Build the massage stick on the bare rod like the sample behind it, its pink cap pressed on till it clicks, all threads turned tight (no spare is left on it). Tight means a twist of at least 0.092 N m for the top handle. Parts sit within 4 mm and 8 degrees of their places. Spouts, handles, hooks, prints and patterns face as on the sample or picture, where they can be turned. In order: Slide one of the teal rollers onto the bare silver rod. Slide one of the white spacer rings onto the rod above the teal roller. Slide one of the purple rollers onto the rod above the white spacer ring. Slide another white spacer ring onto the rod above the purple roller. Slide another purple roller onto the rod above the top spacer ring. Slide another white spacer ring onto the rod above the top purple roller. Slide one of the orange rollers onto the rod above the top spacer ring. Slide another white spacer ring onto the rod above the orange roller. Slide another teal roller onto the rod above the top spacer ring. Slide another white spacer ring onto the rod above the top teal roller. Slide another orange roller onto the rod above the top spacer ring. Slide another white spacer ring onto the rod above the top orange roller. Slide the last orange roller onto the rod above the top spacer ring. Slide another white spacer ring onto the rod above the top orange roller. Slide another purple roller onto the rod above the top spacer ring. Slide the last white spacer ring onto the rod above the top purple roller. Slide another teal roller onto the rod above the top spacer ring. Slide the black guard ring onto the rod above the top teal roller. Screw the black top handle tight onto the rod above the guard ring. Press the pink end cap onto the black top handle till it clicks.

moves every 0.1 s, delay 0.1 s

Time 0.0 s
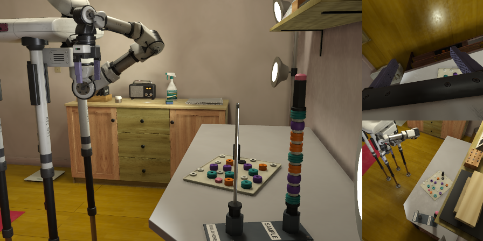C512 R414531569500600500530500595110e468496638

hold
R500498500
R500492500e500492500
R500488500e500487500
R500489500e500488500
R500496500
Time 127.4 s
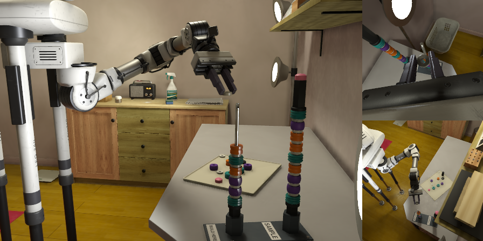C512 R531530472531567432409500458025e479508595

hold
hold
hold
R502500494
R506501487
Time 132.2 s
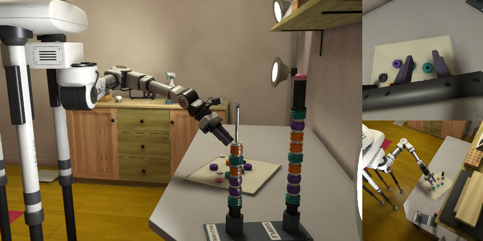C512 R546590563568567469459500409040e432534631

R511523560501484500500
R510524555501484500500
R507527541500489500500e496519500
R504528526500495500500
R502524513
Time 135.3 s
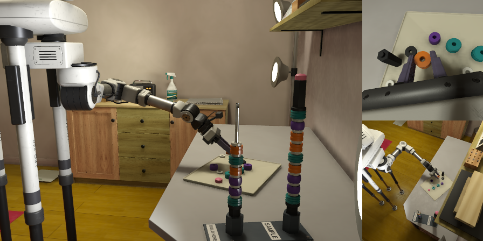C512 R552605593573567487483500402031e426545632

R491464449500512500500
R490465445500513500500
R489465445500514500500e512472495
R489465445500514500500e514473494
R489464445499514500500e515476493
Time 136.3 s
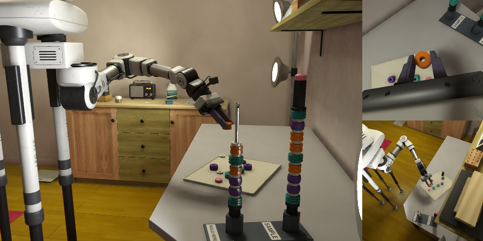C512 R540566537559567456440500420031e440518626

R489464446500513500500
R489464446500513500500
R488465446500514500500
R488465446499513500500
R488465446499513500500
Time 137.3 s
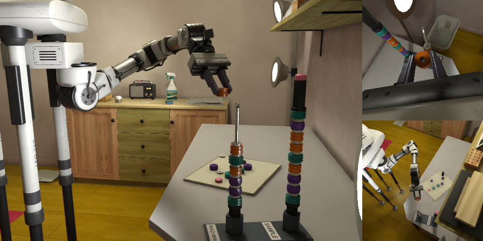C512 R529530481531567433410499457031e472507602

R506500483500500500500
R505501491
R502501494
hold
hold
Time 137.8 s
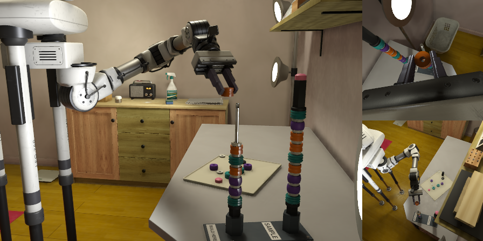C512 R531529472531567433409500458031e479508594

hold
hold
R501500500
R502500497
R504501492
R508501484
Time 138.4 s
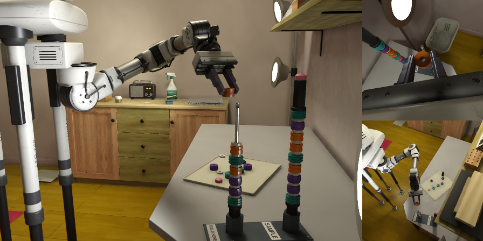C512 R531530471531567433409500458031e480508594

R511502477
R511504478
R507506486
R503507494
R501507498
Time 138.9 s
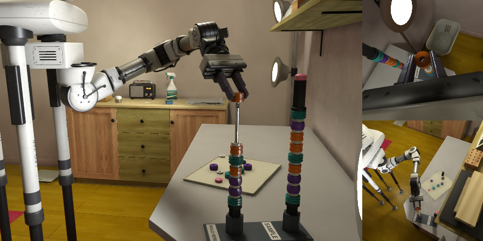C512 R536532462531567433409500458031e485507585

R500510499
R500515500
R500524500
R500536501
R501540501
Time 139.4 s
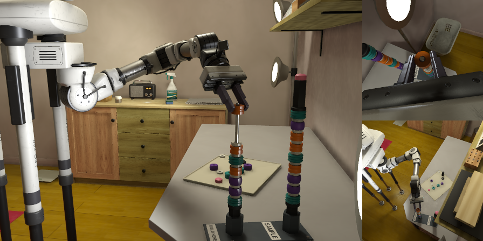C512 R536541461531567433409500458031e486510586

R500536500
R500527500
R499518500
R500512500
R500507500
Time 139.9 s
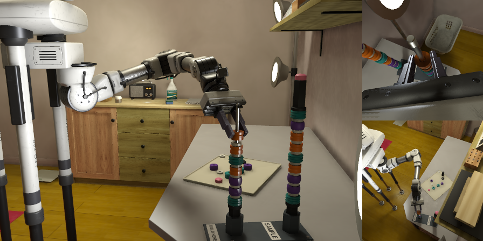C512 R536556461531567432409500458031e488516587

R500503500500500500518
hold
hold
hold
hold
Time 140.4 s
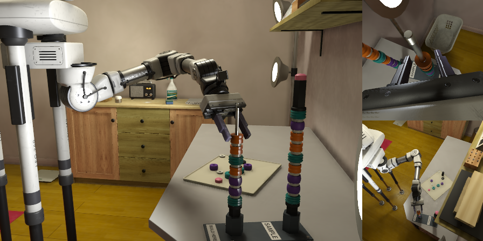C512 R536558461531567432409500458049e488516587

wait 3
R497499506
R494498513
R489496525
R486495535500500500486
R488498543500498500500
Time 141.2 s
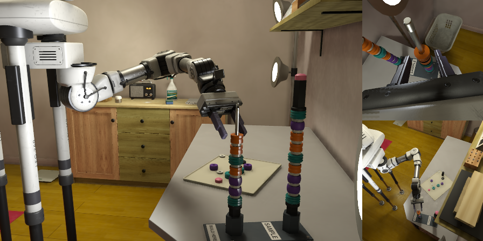C512 R533557467531567433409500458049e484516592

R493504548500495500500
R500511554500490500500
R505517558500487500500
R508520561500486501500
R509521562500485501500
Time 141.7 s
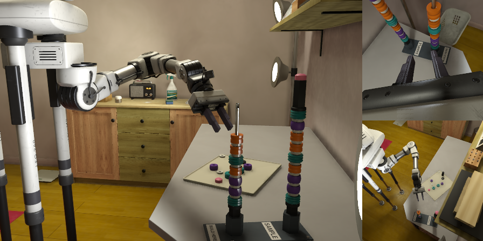C512 R531560494540567437416500446035e466518612

R509521563501485500500
R508520562501486500500
R509521562500486500500
R509521563500486500500
R508521563500486500500e464508513
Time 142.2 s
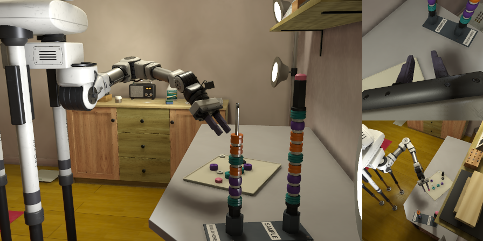C512 R536571528555567450433500426035e444524626

R508520563500485500500
R508520563501485500500
R508521563501486500500
R508521563500486500500
R507521563500485500500e480510503
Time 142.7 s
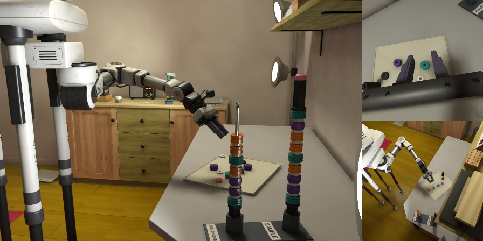C512 R541583563567567467455500410035e427530631

R507520563500485500500e484509502
R507520563500486500500
R507520563500486500500
R507521563501485501500
R506521560501484501500
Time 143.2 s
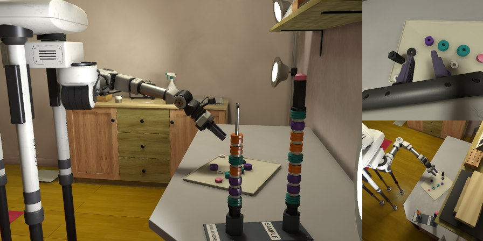C512 R545594597573566485481499402035e417537633

R506522555501484500500
R505524541500489500500e500516500
R503526525500496500500e504514499
R501522512e502513499
R500516504e501511499
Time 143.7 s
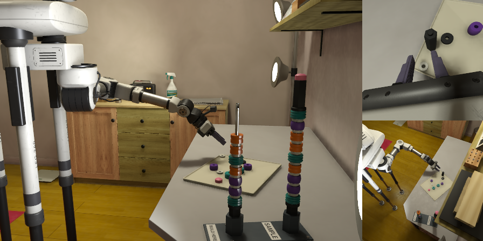C512 R548607622574567501502499400035e417546633

R500513501e502508499
R501507500e500502500
hold
hold
hold
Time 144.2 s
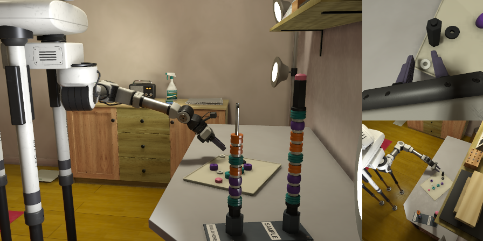C512 R548612623574567501502500400035e418549633

hold
R500505500
R500510500
R500514500
R500516500
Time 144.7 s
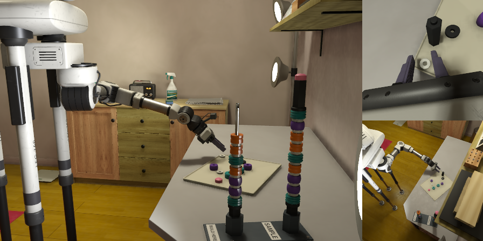C512 R548614623574567501502500400035e418550632

R500514500
R500510500
R500506500
R500504500500500500465
hold
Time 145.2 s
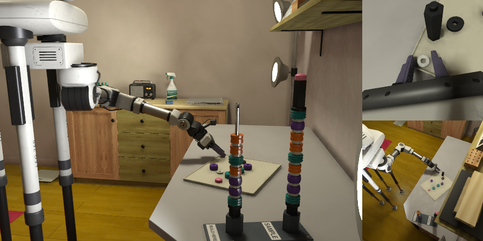C512 R548621623574567501502500400035e418555632

hold
hold
hold
hold
R500499500
R500493500
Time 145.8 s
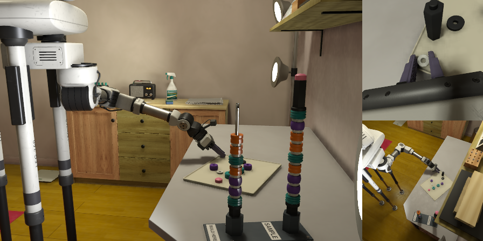C512 R548621623574567501502500400025e418555632

R500485500
R499472498
R499461493e495474503
R498459480500502500500e498474502
R497461466500504500500e499479501
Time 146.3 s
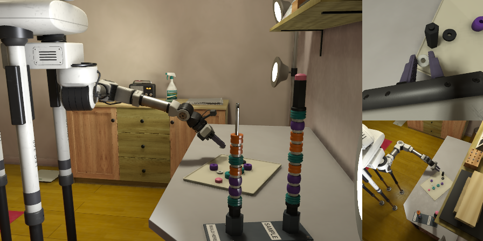C512 R548605619574567500501500400025e417545633

R495465454500505500500e498482501
R494467445500505500500e503486500
R494468441500506500500e506486500
R494468440500506500500e512486499
R493468440499506500500e515485498
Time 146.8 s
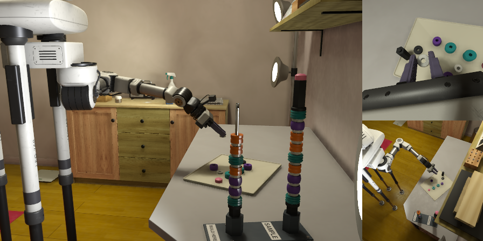C512 R544587590574567494491500400025e419537633

R493468441500506500500e517484498
R493468441500506500500e522482496
R494468441500506500500e527481494
R494469441500507500500e529479492
R493469440499510500500e529480490
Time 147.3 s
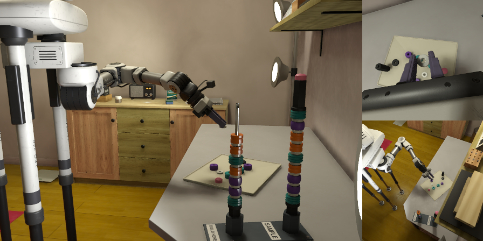C512 R540571561573567486481500402025e429529631

R492468439499515500500e527481489
R492468438500520500500e526480488
R492468438500523500500
R492468438499523500500
R491468439499523500500
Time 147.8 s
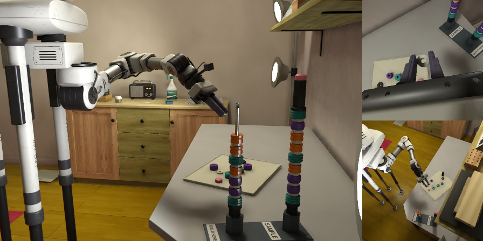C512 R536554528564567463450500413025e444518625

R491468439500523500500
R491468439500522500500
R490468439499522500500
R490470442499523500500
R492474447499522500500
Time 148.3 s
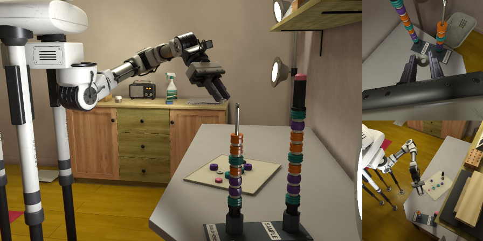C512 R530535492540567438417500445025e468514609

R497482455500515499500
R503489462500507499500
R505496472
R506500482499501500500
R505501490
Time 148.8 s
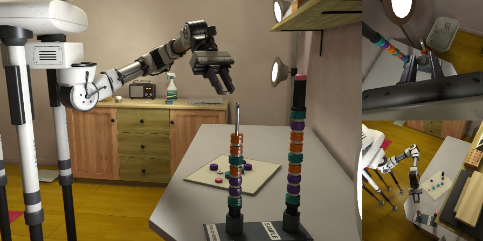C512 R530530473531567433409500458025e480512596

R503501494500500500500
hold
hold
hold
R501500500
hold
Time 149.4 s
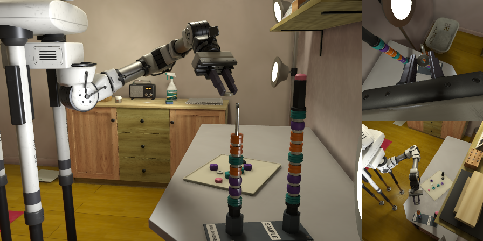C512 R531530472531567433409500458025e481512594

R501500497
R503501493
R507501486
R511502479
R510503478
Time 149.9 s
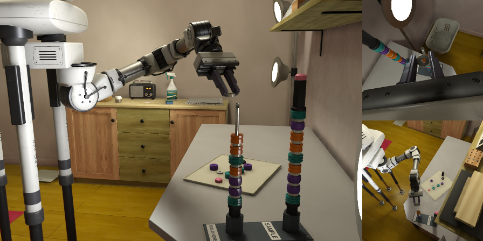C512 R533530467531567433409500458025e485511589

R507505484
R504506492
R502507497
R501509499
R500511500
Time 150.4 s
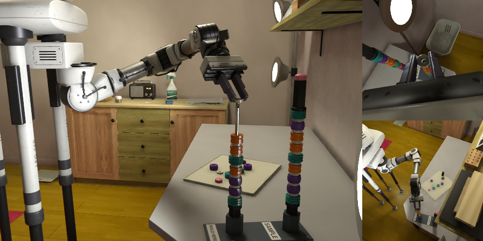C512 R536533461531567433409500458025e487511585

R499518500
R499528500
R500532500
R500530500
R500523501
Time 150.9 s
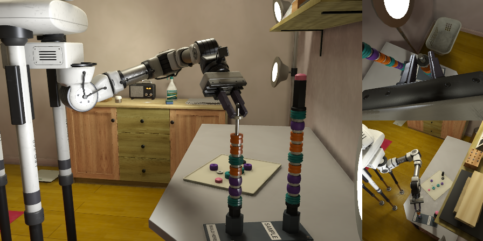C512 R536545461531567432409500458025e488516586

R500516501
R500510500
R500506500
R500503500500500500518
hold
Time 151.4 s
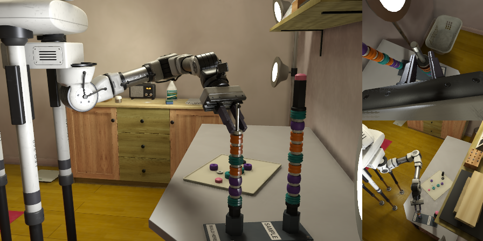C512 R536553461531567433409500458025e489519587

hold
hold
hold
hold
hold
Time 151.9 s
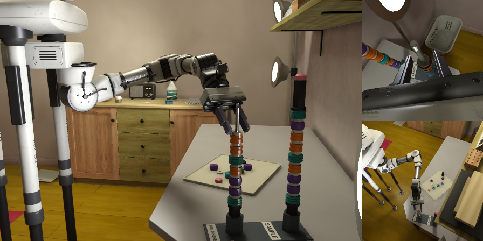C512 R536553461531567432409500458043e489519587

hold
R497499506
R494497514
R489495526
R485496537500499500500
R487502545500494500500
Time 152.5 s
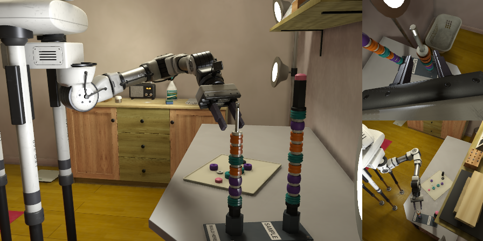C512 R533552470531567433409500458043e485519593

R492510550500488500500
R498519555500482500500
R502527559500477500500
R504530562500475501500
R505531563500475501500
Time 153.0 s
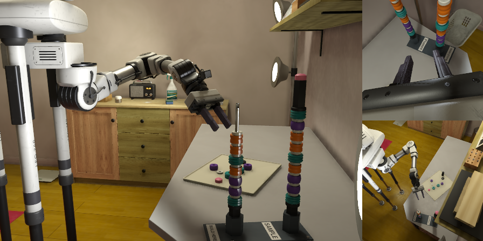C512 R531561499550567445426500432043e466518613

R505531563501475500500
R504531563501475500500
R503531563500479500500
R502530562500485500500
R502530562501489500500e457516516
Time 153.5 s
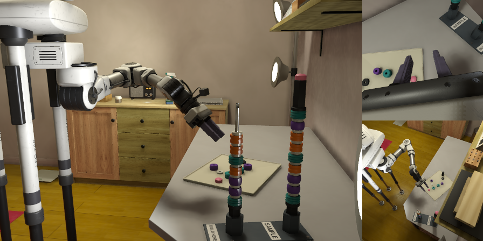C512 R533579537569567472463499407043e441532628

R502531561501492500500e458511512
R502531560500493500500
R501531560500494501500
R501531559500494501500e467511504
R501530555500493500500e474510502
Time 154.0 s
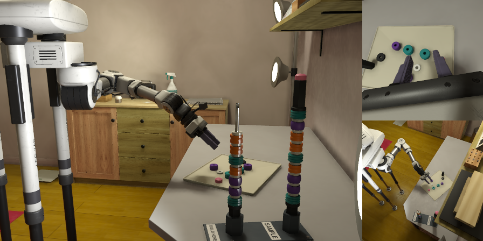C512 R534596569572567481475499403043e420539633

R501531541
R501531526501498500500
R500526513
R500518506500499500500
R500512502
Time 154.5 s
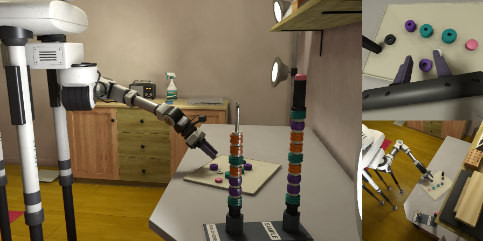C512 R535609582573567485480500402043e415545633

R500507500
R500504500
hold
R500500500
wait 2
R500504499
